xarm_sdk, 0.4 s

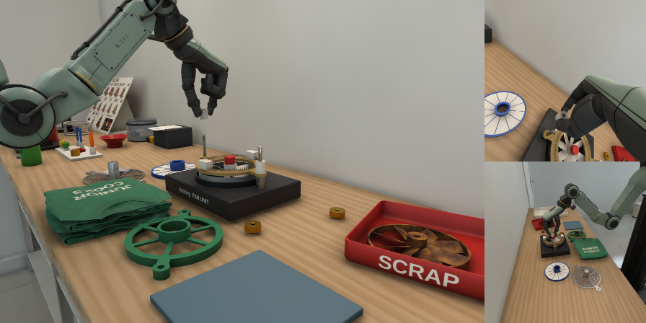R 684 -62 190, 1 1 -100, 98 -18 1, 6, tips 20 38 148, 22 71 150, 9 54 76, -14 52 67. Base. Camera 81 -676 269, 75 62 -24, 63 -77 -2
arm.set_servo_cartesian([683.5, -62.0, 189.9, 179.4, -0.4, 79.5])
arm.set_gripper_position(44)
arm.move_thumb(20.2, 37.9, 148.5)
arm.move_index(21.6, 71.5, 149.6)
arm.move_middle(8.5, 54.4, 76.0)
arm.move_ring(-13.5, 52.0, 67.4)
base.move(0.0, 0.0, 0.0)

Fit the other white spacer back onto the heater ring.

arm.set_servo_cartesian([666.6, -74.1, 168.6, 180.0, -0.2, 79.5])
arm.set_gripper_position(0)
arm.move_thumb(20.8, 44.5, 146.8)
arm.move_index(22.5, 65.3, 147.7)
arm.move_middle(8.5, 54.6, 76.0)
arm.move_ring(-13.5, 52.1, 67.4)
